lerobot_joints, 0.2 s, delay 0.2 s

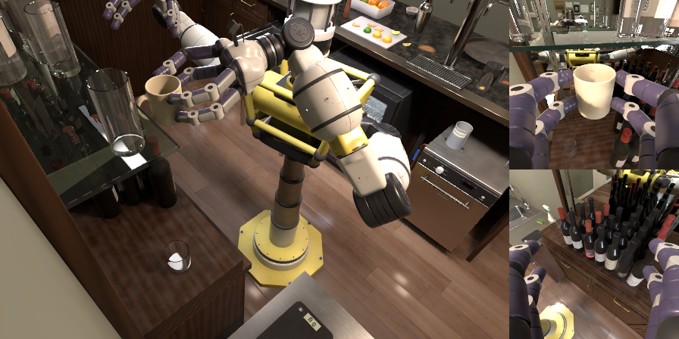R joints 48 104 26 117 -53 85 -68, 362 -500 434, 79 36 -50, 41 -91 -2, 202, tips 29 -117 235, 29 116 235, -29 116 235, -29 -116 235. L joints 112 18 -50 105 -127 90 -35, 680 -18 532, 89 -42 -19, -43 -90 0, 73, tips 29 50 234, 29 -48 234, -29 -45 234, -29 46 234. Torso joints 608. Camera 1143 536 1059, -55 -37 -75, -59 81 3
{"right_j1.pos": 48.3, "right_j2.pos": 104.0, "right_j3.pos": 25.6, "right_j4.pos": 117.5, "right_j5.pos": -52.6, "right_j6.pos": 85.5, "right_j7.pos": -68.4, "right_grip.pos": 100, "right_thumb_x.pos": 29.5, "right_thumb_y.pos": -116.6, "right_thumb_z.pos": 234.6, "right_index_x.pos": 29.5, "right_index_y.pos": 116.4, "right_index_z.pos": 234.7, "right_middle_x.pos": -29.5, "right_middle_y.pos": 116.4, "right_middle_z.pos": 234.7, "right_ring_x.pos": -29.5, "right_ring_y.pos": -116.4, "right_ring_z.pos": 234.7, "left_j1.pos": 111.9, "left_j2.pos": 18.0, "left_j3.pos": -49.7, "left_j4.pos": 105.3, "left_j5.pos": -127.5, "left_j6.pos": 90.3, "left_j7.pos": -35.5, "left_grip.pos": 36, "left_thumb_x.pos": 29.4, "left_thumb_y.pos": 49.9, "left_thumb_z.pos": 234.2, "left_index_x.pos": 29.5, "left_index_y.pos": -48.3, "left_index_z.pos": 234.4, "left_middle_x.pos": -29.5, "left_middle_y.pos": -45.2, "left_middle_z.pos": 234.2, "left_ring_x.pos": -29.5, "left_ring_y.pos": 45.9, "left_ring_z.pos": 234.3, "t1.pos": 608.1}

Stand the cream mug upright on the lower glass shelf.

{"right_j1.pos": 48.3, "right_j2.pos": 104.0, "right_j3.pos": 25.6, "right_j4.pos": 117.4, "right_j5.pos": -52.5, "right_j6.pos": 85.5, "right_j7.pos": -68.5, "right_grip.pos": 100, "right_thumb_x.pos": 29.5, "right_thumb_y.pos": -116.6, "right_thumb_z.pos": 234.7, "right_index_x.pos": 29.5, "right_index_y.pos": 116.3, "right_index_z.pos": 234.7, "right_middle_x.pos": -29.5, "right_middle_y.pos": 116.3, "right_middle_z.pos": 234.7, "right_ring_x.pos": -29.5, "right_ring_y.pos": -116.3, "right_ring_z.pos": 234.7, "left_j1.pos": 118.9, "left_j2.pos": 15.1, "left_j3.pos": -47.7, "left_j4.pos": 93.1, "left_j5.pos": -124.1, "left_j6.pos": 88.4, "left_j7.pos": -42.1, "left_grip.pos": 29, "left_thumb_x.pos": 29.5, "left_thumb_y.pos": 40.7, "left_thumb_z.pos": 232.4, "left_index_x.pos": 29.5, "left_index_y.pos": -33.4, "left_index_z.pos": 231.5, "left_middle_x.pos": -29.5, "left_middle_y.pos": -31.2, "left_middle_z.pos": 231.2, "left_ring_x.pos": -29.5, "left_ring_y.pos": 30.7, "left_ring_z.pos": 230.7, "t1.pos": 607.7}
